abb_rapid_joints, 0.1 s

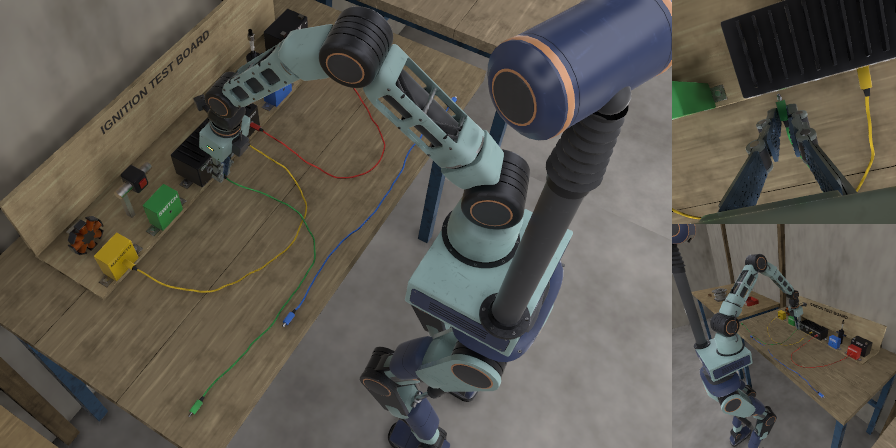R joints -16 41 -10 96 8 30 3, 612 82 885, 23 0 -97, 0 -100 0, 11. Torso joints 363. Base. Camera -104 743 2078, 29 -47 -83, -85 -53 0
MoveAbsJ [-16.1,40.9,-9.6,96.3,8.2,30.5,3.0], vmax, fine, tool0;
g_MoveTo 11.5;
Set_torso [362.9];
Set_base [0.0,0.0,0.0];

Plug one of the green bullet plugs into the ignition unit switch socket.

MoveAbsJ [-15.9,41.5,-9.6,95.0,8.2,31.1,3.0], vmax, fine, tool0;
g_MoveTo 0.0;
